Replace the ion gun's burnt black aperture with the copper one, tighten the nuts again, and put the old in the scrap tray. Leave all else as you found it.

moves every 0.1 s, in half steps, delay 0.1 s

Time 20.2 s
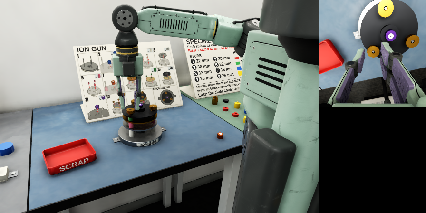C524 R479575419500600500600500496030e568524417

R501500503500614500500e504490495
R500500500500616500500e501506503
R500500500500616500500e501506503
R500500500500616500500
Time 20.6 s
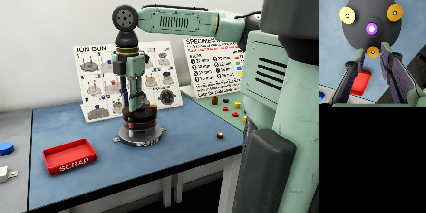C524 R479575419500600500563500423030e569523417

R502500501500612500500e503500499
R500500500500616500500
R500500500500614500500e499506502
R500500500500612500500e499504502
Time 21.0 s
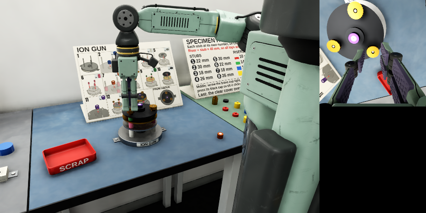C524 R479575419500600500485500401030e569523416

R501500498500612500500e498508504
R500500500500614500500
R500500500500612500500e500500500
R502500501500614500500
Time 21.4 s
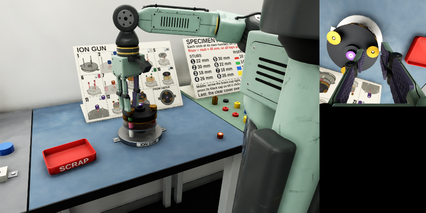C524 R479575419500600500417500444030e569523416

R501500498500614500500e499506502
R501500498500614500500
R498502499500614500500e496510505
R500504500500616500500
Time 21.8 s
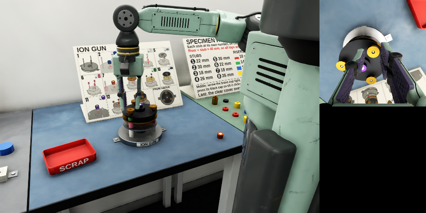C524 R479575419500600500403500524030e569523416

R498512499500612500500e501494498
R500516500500606500488e501506503
R500510500500566500500e500512504
R500504500500526500500
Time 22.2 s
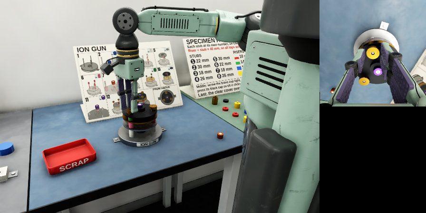C524 R479577418500600500448500585025e569524417

hold
R500500500500500500500
hold
hold
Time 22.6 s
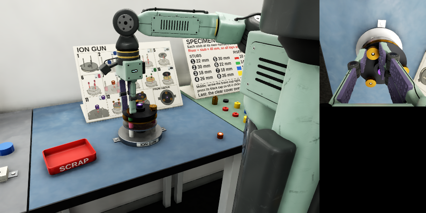C524 R479578419500600500452500588022e569524417

R500500500500454500500
R500500500500408500500
R500500500500386500500e496538514
R500500500500384500500
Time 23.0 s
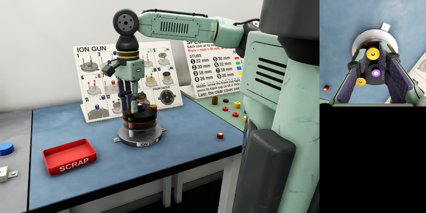C524 R479578419500600500414500551022e568529419

R500500500498386499500e495534511
R500500500498386499500e498512504
R500500500500388500500e500498500
R500500500500388500500e499506502
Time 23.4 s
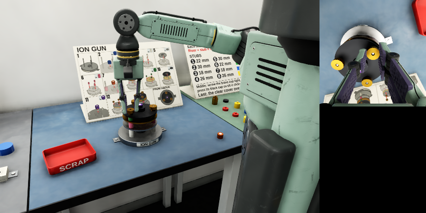C524 R479578419500600500404500472022e568533420

R500500500500384500500e500500500
R500500500500386500500e500500500
R500500500500388500500e499506502
R500500500500386500500e501496498
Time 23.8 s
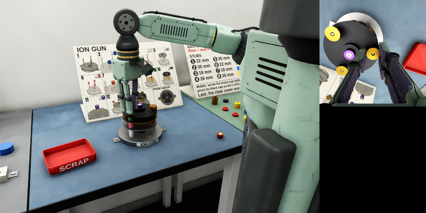C524 R479577419500600500457500410022e568534420

R500500500500384500500e497504501
R500500500500386500500e498498499
R498500499500386500500e498496499
R498500499500386500500e497508503
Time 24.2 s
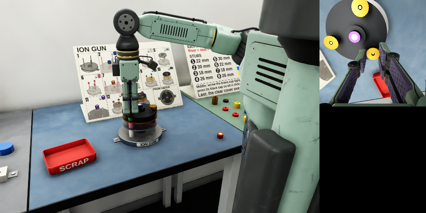C524 R479577419500600500539500408022e568533420

R500500500500386500500e498496499
R500500500500386500500e498496499
R500500500500386500500e497504501
R500500500500384500500e498498499
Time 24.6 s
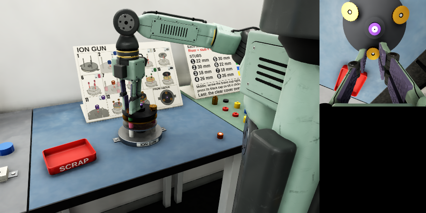C524 R479577419500600500594500466022e568534420

R500500500500386500500e497502501
R501500498500386500500e500498500
R501500498500386500500e501494498
R501500498500386500500e499508502
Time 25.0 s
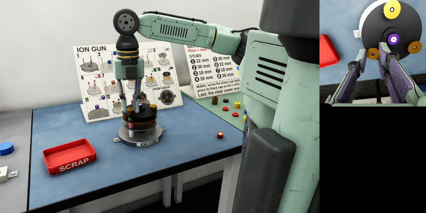C524 R479577419500600500593500538022e568534420

R500500500500386500500e498498499
R500500500500392500510e498496499
R500500500500432500508
R500500500500472500500
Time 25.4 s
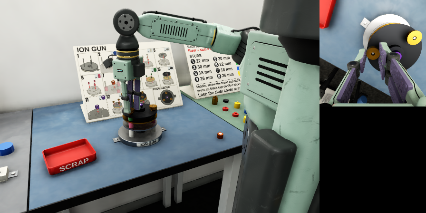C524 R479577418500600500537500593029e568534420

R500500500
hold
hold
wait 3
R500492500500546500500e502480494
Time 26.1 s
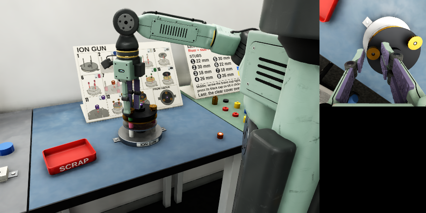C524 R479577418500600500535500594031e567534420

R500486500500592500500e505464489
R500486500500612500500e506456485
R500492500500614500500e506460485
R499496502500614500500e504458484
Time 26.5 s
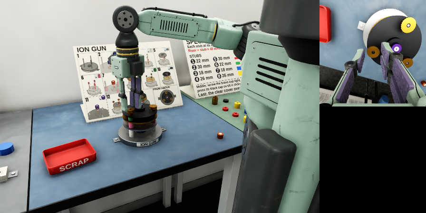C524 R479575418500600500577500564031e568528418

R499498502500614500500e504478491
R501500503500616500500e502492496
R500500500500616500500e504506502
R500500500500614500500e502502501
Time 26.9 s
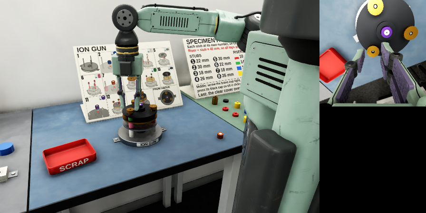C524 R479575419500600500597500474031e569523416

R500500500500612500500e499504502
R502500501500614500500e500502500
R500500500500614500500
R500500500500612500500e500498500
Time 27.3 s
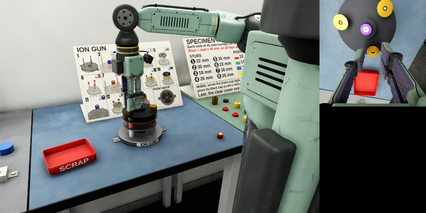C524 R479575419500600500546500411031e569523416

R500500500500614500500e497500501
R500500500500614500500e498508504
R502500501500614500500
R501500498500614500500e500500500
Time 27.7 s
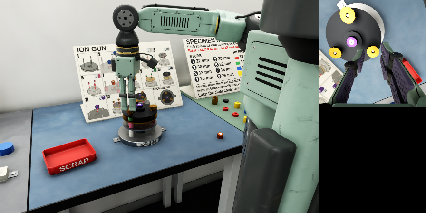C524 R479575419500600500466500406031e569523416

R501500498500614500500
R500500500500616500500e499506502
R500500500500614500500
R500500500500614500500e498510504
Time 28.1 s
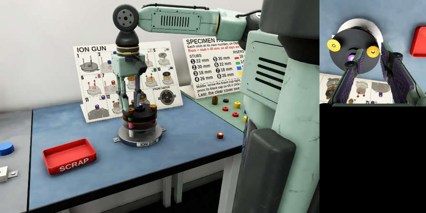C524 R479575419500600500407500462031e569523416

R501500498500614500500
R501502498500614500500e500508504
R500504500500616500500
R498512499499614502500
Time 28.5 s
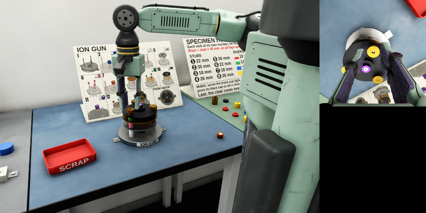C524 R479575418500600500410500544031e569523416

R500516500500606500488e500502500
R500510500500570500500e499516506
hold
R500500500500504500500
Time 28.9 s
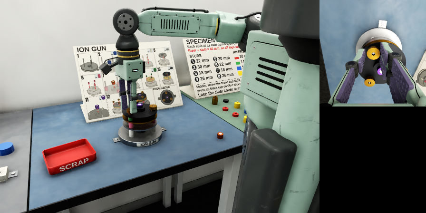C524 R479577419500600500452500588023e569524417

hold
hold
R501500498500500500494
hold
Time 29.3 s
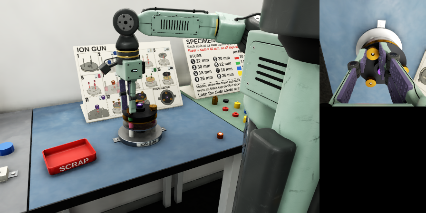C524 R479577419500600500452500588023e569524417

hold
R503500499500452500500
R503500499500406500500
R503500499500388500500e495536513
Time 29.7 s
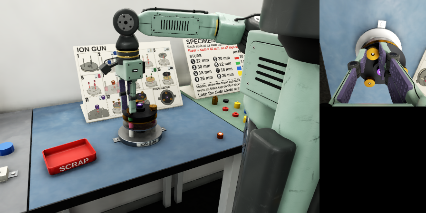C524 R479577419500600500434500575022e569528418

R502500501500386500500
R502500501500386500500
R502500501500384500500e497512503
R502500501500386500500e501494498
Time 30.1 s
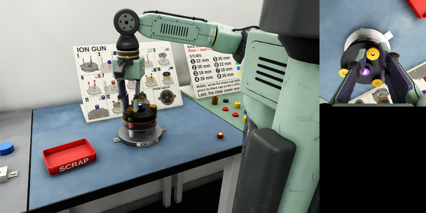C524 R479577419500600500400500502022e568534420

R502500501500386500500
R502500501500384500500e498498499
R500500500500384500500e499492497
R500500500500386500500e496500500
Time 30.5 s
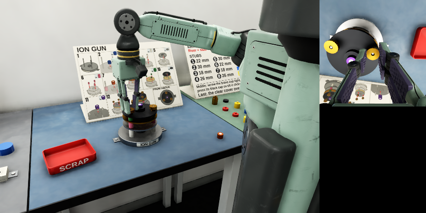C524 R479577419500600500432499427022e568533420

R499498502500388500500e498496499
R500498500500388500500e497502501
R500498500500384500500e498496499
R498498499500384500500e498496499
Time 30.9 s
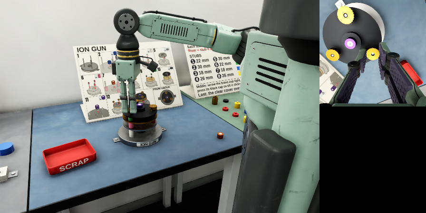C524 R479577419500600499508499400022e568534420

R498498499500388500500e497502501
R498498499500386500500e501492498
R498498499500386500500e499504502
R498498499499386502500e500500500
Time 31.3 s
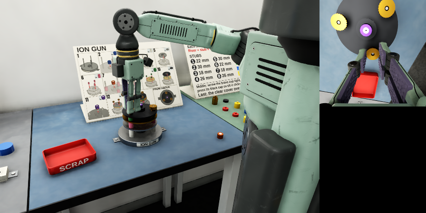C524 R479577419500600500579500439022e567533420

R499498497499386502500e503498499
R499498497499386502500e499506502
R499498497500384500500e503496499
R499498497500386500500e500500500
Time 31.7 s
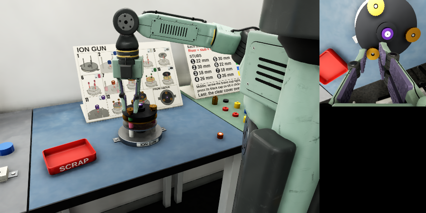C524 R479577419500600500598500518022e567533420

R501498498499386502500e502506501
R501498498499384502500e503498499
R501498498500394500510e500500500
R501498498500430500508
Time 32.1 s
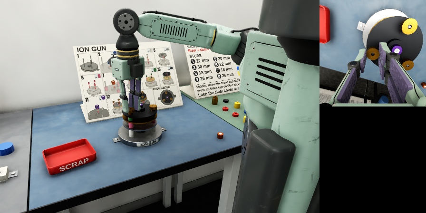C524 R479577419500600500553500585022e568533420

hold
R500502500500496500500
R500502500
hold
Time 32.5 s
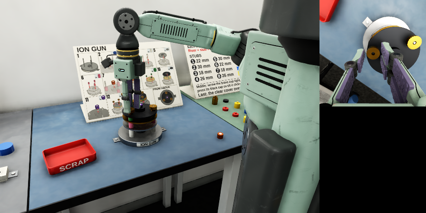C524 R479577418500600500534500594031e567535420

hold
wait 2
R500492500500546500500e502480494
R500486500500592500500e505462489
R500486500500614500500e506456485
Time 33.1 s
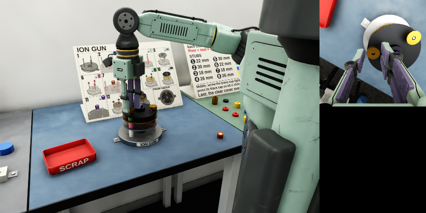C524 R479576418500600500563500578031e568531419

R499492502500614500500e506460485
R499496502500614500500e504460484
R500498500500612500500e503480493
R500498500500616500500
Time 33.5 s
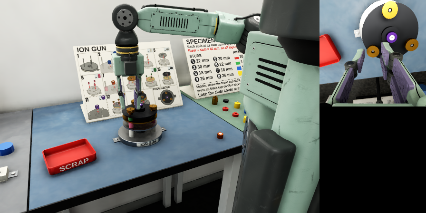C524 R479574419500600500600500506031e568523417

R501500503500614500500e503494497
R501500503500614500500e502504501
R500500500500614500500
R500500500500614500500e501506503
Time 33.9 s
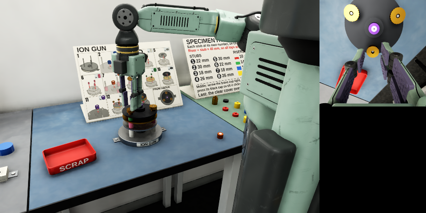C524 R479574419500600500579500438031e569523416

R500500500500614500500
R500500500500616500500e501508503
R502500501500614500500
R501500498500614500500e502502501
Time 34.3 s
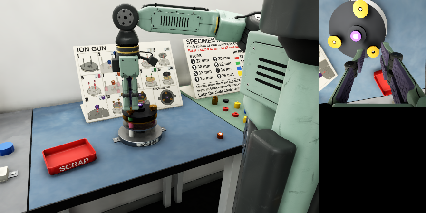C524 R479574419500600500497500400031e569523416

R501500498500616500500
R498500499500614500500e498506504
R500500500500614500500
R500500500500614500500e501508503
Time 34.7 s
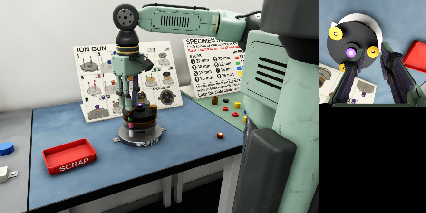C524 R479574419500600500431500428031e569523416

R503500499500614500500
R500500500500614500500e500500500
R500500500500614500500e500498500
R498502499500612500500e501506503
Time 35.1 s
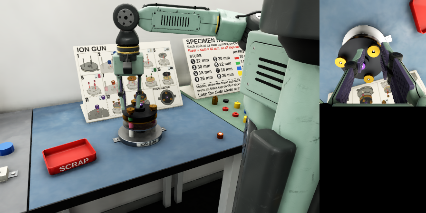C524 R479574419500600500401500514031e569523416

R500506500500614500500e502504501
R498510499500614500500
R500514500500606500487
R501510498500568500500e503496499
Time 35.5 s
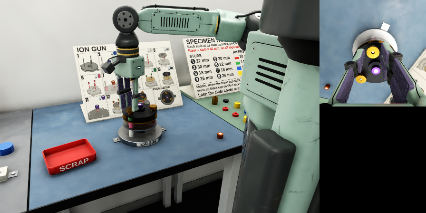C524 R479576419500600500442500581031e569521415

R501504498500528500500
hold
hold
hold
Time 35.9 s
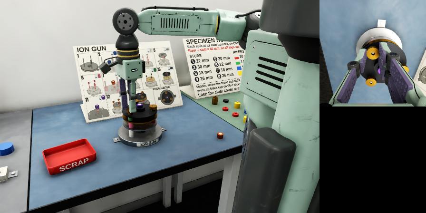C524 R479577419500600500452500588023e569522416

hold
R500500500500454500500
R500500500500410500500
R500500500497390501500e498540514
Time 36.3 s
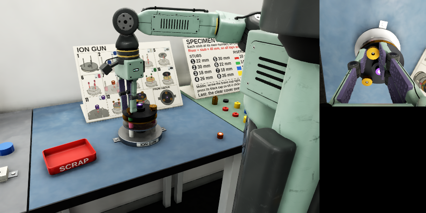C524 R479577419500600501427500569023e569525417

R500500500497388501500
R500500500500388500500e495534511
R500500500500390500500
R500500500500390500500e498512504
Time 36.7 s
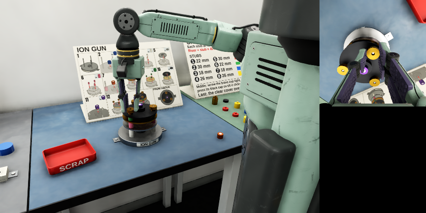C524 R479577419500600500400500494022e568533420

R500500500500390500500e500498500
R500500500500390500500e499506502
R500500500500388500500e501494498
R500500500500386500500e500500500
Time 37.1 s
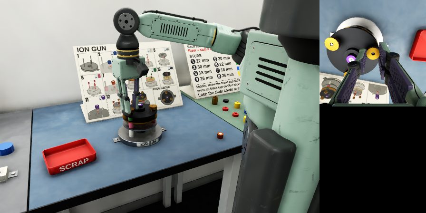C524 R479577419500600500436500423022e568533420

R500500500500388500500e499506502
R500500500500388500500e498496499
R500500500500390500500e496500500
R500500500500388500500e498498499
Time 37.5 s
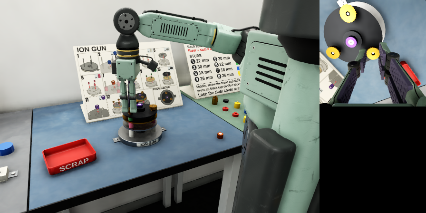C524 R479577419500600500502500400022e568533420

R500500500500388500500e498496499
R500500500500390500500
R500500500500390500500e498496499
R500500500500388500500e499492497
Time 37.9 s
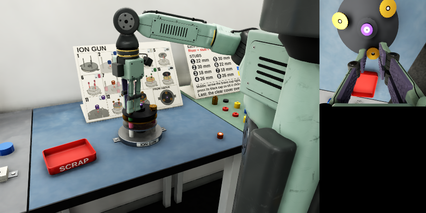C524 R479577419500600500580500440022e568534420

R501500498500388500500e498500499
R500500500500390500500e498498499
R501500498500388500500e497502501
R501500498500390500500e500498500
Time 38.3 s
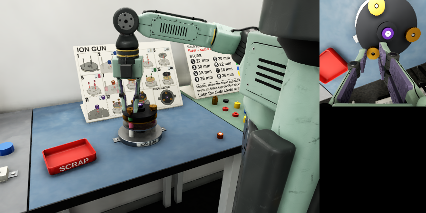C524 R479577419500600500599500517022e567533420

R501500498500388500500e501494498
R501500498500386500500
R500500500500388500500e497526507
R500500500500390500500
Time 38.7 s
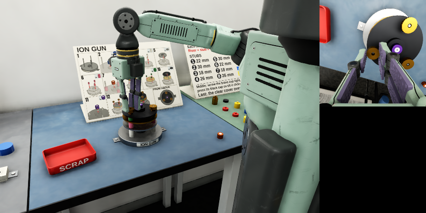C524 R479577418500600500555500584022e567536421

R500498500500396500500e495526507
R500498500500436500500
R500494500500476500500
hold
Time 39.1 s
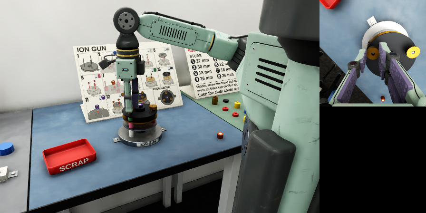C524 R479576418500600500508500600022e566539422

R500498500500500500500
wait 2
R500494500
R500488500
R500480500e500478496
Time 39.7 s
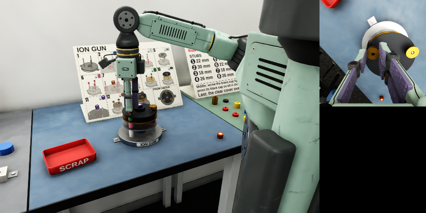C524 R479575418500600500508500600022e566539421

R500476500500502500500e503466493
R504474500500512500500e510454487
R511478500500528500500e514460487
R534484501500556500500e540470482
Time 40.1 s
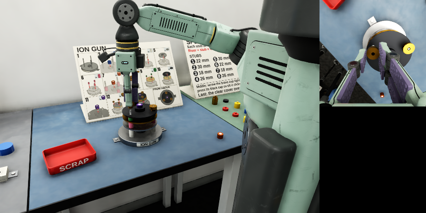C524 R480570418500600500514500599022e568530419

R562490502500578500500e565474475
R585496505500596500500e587474465
R594498503498606499500e595474456
R596500504498610499500e596488454
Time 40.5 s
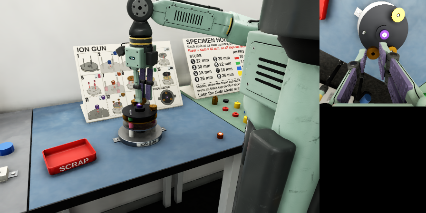C524 R493569419500600500567500574022e584525412

R598502505498612499500e592488446
R590508503498608499500e581480441
R581518504499612497500e571476439
R562534502499608497500e554492455
